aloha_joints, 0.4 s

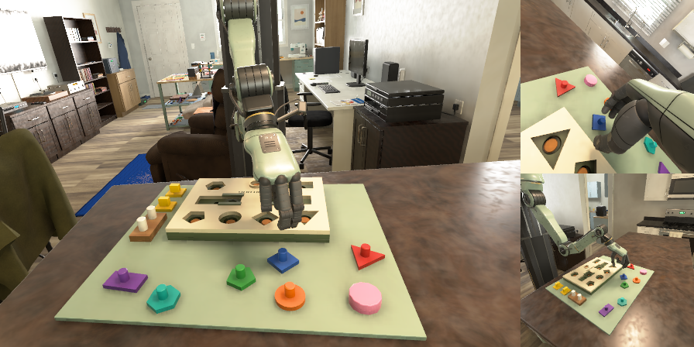R joints -12 28 98 4 -90 -5, 699 170 103, -2 0 -100, 95 32 -2, 48, tips 20 19 149, 30 85 150, 8 86 150, -14 49 80. Torso joints 703. Base. Camera 1224 211 426, -90 -14 -41, -12 99 -7
[-0.216, 0.488, 1.703, 0.070, -1.564, -0.089, 0.42, 0.020, 0.019, 0.149, 0.030, 0.085, 0.150, 0.008, 0.086, 0.150, -0.014, 0.049, 0.080, 0.703, 0.000, 0.000, 0.000]

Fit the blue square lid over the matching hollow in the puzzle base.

[-0.198, 0.519, 1.527, 0.074, -1.401, -0.110, 0.32, 0.020, 0.026, 0.148, 0.030, 0.082, 0.150, 0.008, 0.082, 0.150, -0.013, 0.049, 0.079, 0.703, 0.000, 0.000, 0.000]
